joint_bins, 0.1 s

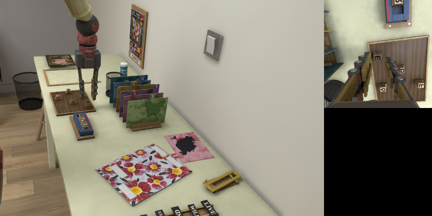R joints -31 22 38 88 0 32 124, 511 287 67, 0 -1 -100, -100 5 0, 28. Torso joints 260. Camera 297 -795 596, 41 79 -46, 91 -40 11

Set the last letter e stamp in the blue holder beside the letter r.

128 128 128 128 128 128 128 55 128
